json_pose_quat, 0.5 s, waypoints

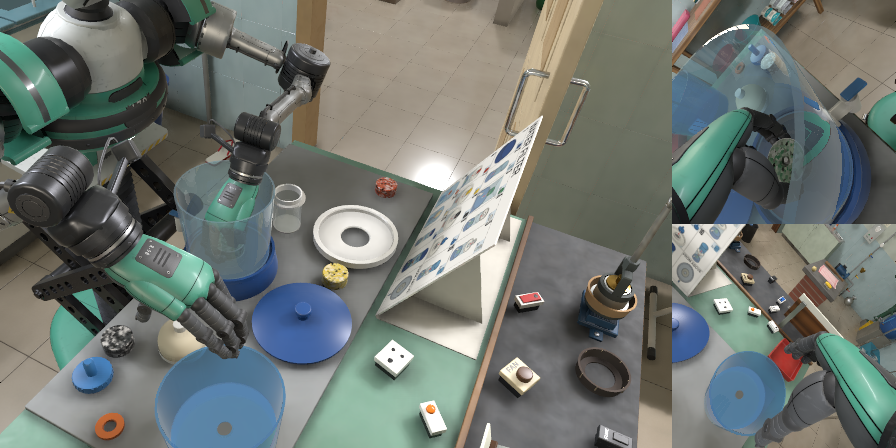R 527 -379 270, 3 1 -100, 97 26 3, 96, tips 15 -12 123, 21 106 124, 4 106 125, -13 107 122, -28 104 102. L 376 -82 73, 5 12 -99, 10 99 12, 49, tips 15 -15 124, 24 -79 126, 6 -78 125, -10 -43 56, -22 -42 51. Base. Camera 808 -687 800, -26 70 -67, 90 42 9
{"right": {"position": [0.527, -0.379, 0.270], "rotation": [0.008, 0.609, 0.793, 0.011], "gripper": 0.096, "thumb": [0.015, -0.012, 0.123], "index": [0.021, 0.106, 0.124], "middle": [0.004, 0.106, 0.125], "ring": [-0.013, 0.107, 0.122], "little": [-0.028, 0.104, 0.102]}, "left": {"position": [0.376, -0.082, 0.073], "rotation": [0.021, 0.052, 0.997, 0.062], "gripper": 0.049, "thumb": [0.015, -0.015, 0.124], "index": [0.024, -0.079, 0.126], "middle": [0.006, -0.078, 0.125], "ring": [-0.010, -0.043, 0.056], "little": [-0.022, -0.042, 0.051]}, "base": [0.000, 0.000, 0.000]}

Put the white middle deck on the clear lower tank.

{"right": {"rotation": [0.009, 0.610, 0.793, 0.011]}, "left": {"position": [0.376, -0.082, 0.072], "gripper": 0.060, "thumb": [0.015, -0.008, 0.124], "index": [0.024, -0.086, 0.125], "middle": [0.006, -0.085, 0.125], "ring": [-0.010, -0.042, 0.057], "little": [-0.022, -0.042, 0.052]}}
